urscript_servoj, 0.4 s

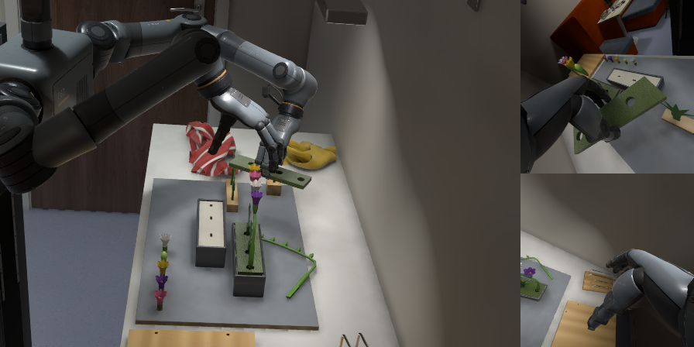R joints 73 81 -37 98 -99 88 -146, 561 -230 441, 0 0 -100, 100 0 0, 96, tips 17 -13 122, 29 106 123, 6 107 125, -18 107 121. L joints 66 68 -62 91 123 -76 -73, 561 208 186, 0 2 -100, 25 97 2, 52, tips 17 -12 124, 27 -81 124, 6 -81 124, -13 -42 57. Torso joints 725. Base. Camera 752 -1475 1092, -11 87 -48, 98 18 9
servoj([1.2708, 1.4050, -0.6411, 1.7111, -1.7237, 1.5428, -2.5512]) # right
rq_move(0) # right
set_thumb([0.017, -0.013, 0.122]) # right
set_index([0.029, 0.106, 0.123]) # right
set_middle([0.006, 0.107, 0.125]) # right
set_ring([-0.018, 0.107, 0.121]) # right
servoj([1.1521, 1.1857, -1.0823, 1.5875, 2.1492, -1.3325, -1.2698]) # left
rq_move(117) # left
set_thumb([0.017, -0.012, 0.124]) # left
set_index([0.027, -0.081, 0.124]) # left
set_middle([0.006, -0.081, 0.124]) # left
set_ring([-0.013, -0.042, 0.057]) # left
set_torso([0.725])
set_base([0.000, 0.000, 0.0000])

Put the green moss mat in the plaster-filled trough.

servoj([1.2723, 1.4045, -0.6413, 1.7104, -1.7246, 1.5440, -2.5512]) # right
servoj([1.1307, 1.4402, -1.1613, 1.9968, 1.9762, -0.8805, -0.6435]) # left
rq_move(156) # left
set_thumb([0.018, -0.023, 0.123]) # left
set_index([0.027, -0.076, 0.124]) # left
set_middle([0.006, -0.076, 0.124]) # left
set_base([0.000, 0.000, 0.0001])
